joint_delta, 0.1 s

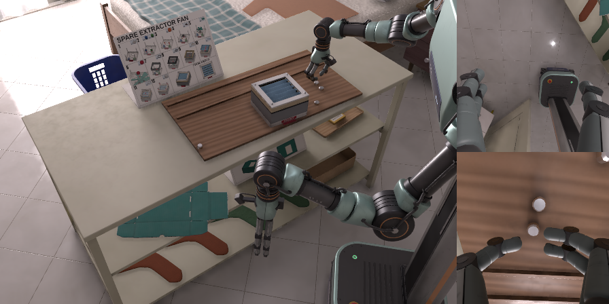R joints 11 44 57 45 -76 -72, 414 -597 49, 0 1 -100, 66 75 1, 26, tips 0 -22 129, 12 21 130, -12 21 130. L joints 21 14 93 14 -115 91, 512 317 193, 0 0 -100, 0 -100 0, 126, tips 0 75 145, 12 -74 147, -12 -74 147. Torso joints 853. Base. Camera 450 1028 1214, 15 -68 -71, -98 -20 -2

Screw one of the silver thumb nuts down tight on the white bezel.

R508489479489513491501t500500500i500500500m500500500 B500500500
